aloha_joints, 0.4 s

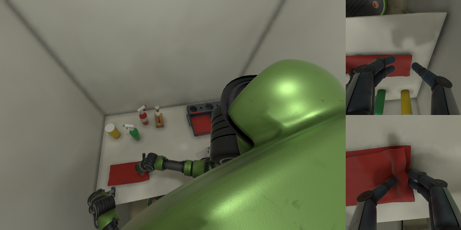R joints -40 -14 91 18 -39 152, 323 14 821, 0 1 -100, -54 -84 0, 23, tips 0 -22 146, 12 18 147, -12 18 147. L joints 0 -33 112 -39 -44 -100, 348 254 892, 31 -11 -95, 58 81 10, 34, tips 0 26 146, 12 -25 146, -12 -25 147. Torso joints 789. Base. Head -38 57. Camera 85 -43 1781, 42 -33 -84, -62 -78 0
[-0.003, -0.573, 1.963, -0.681, -0.772, -1.743, 0.27, 0.000, 0.026, 0.146, 0.012, -0.025, 0.146, -0.012, -0.025, 0.147, -0.699, -0.250, 1.591, 0.320, -0.689, 2.659, 0.19, 0.000, -0.022, 0.146, 0.012, 0.018, 0.147, -0.012, 0.018, 0.147, 0.789, 0.000, 0.000, 0.000, -0.669, 1.001]

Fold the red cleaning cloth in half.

[-0.004, -0.574, 1.964, -0.681, -0.773, -1.744, 0.27, 0.000, 0.027, 0.145, 0.012, -0.025, 0.147, -0.012, -0.025, 0.146, -0.699, -0.248, 1.585, 0.316, -0.692, 2.661, 0.07, 0.000, -0.015, 0.145, 0.012, 0.011, 0.147, -0.012, 0.010, 0.147, 0.789, 0.000, 0.000, 0.000, -0.669, 1.001]
